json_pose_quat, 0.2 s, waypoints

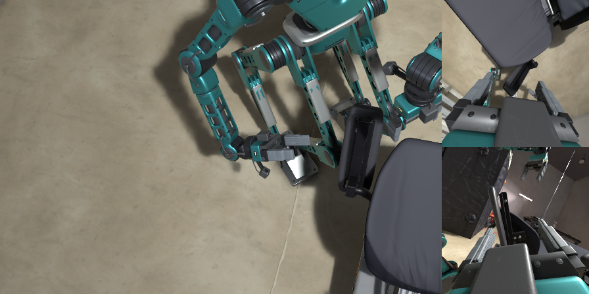R 257 -243 605, 64 67 37, 41 -71 57, 94. L 469 -58 870, 0 0 -100, 0 -100 0, 94. Camera 1008 -641 2202, -47 12 -87, 47 87 -13
{"right": {"position": [0.257, -0.243, 0.605], "rotation": [0.060, -0.417, -0.373, -0.826], "gripper": 0.094}, "left": {"position": [0.469, -0.058, 0.870], "rotation": [0.000, 1.000, 0.001, 0.000], "gripper": 0.094}}

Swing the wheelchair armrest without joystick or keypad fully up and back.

{"done": true}
